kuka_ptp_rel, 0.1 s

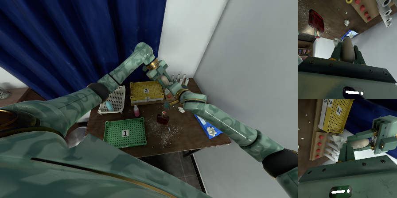R joints 57 18 -74 103 29 -58 -58, 530 81 232, 66 59 -47, -3 64 77, 2. L joints 54 22 -32 77 112 -108 -53, 556 105 234, 1 -67 -74, 87 -36 33, 35. Torso joints 358. Base. Head 24 53. Camera 128 30 637, 56 24 -79, 40 -92 0

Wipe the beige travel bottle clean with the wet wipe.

R: PTP_REL {A1 1.52, A2 -2.37, A3 0.45, A4 -0.75, A5 1.77, A6 -2.49, A7 0.59}
R: GRIP(2.2)
L: PTP_REL {A1 -0.09, A2 0.04, A3 0.13, A4 -0.13, A5 0.25, A6 0.03, A7 -0.16}
L: GRIP(31.1)
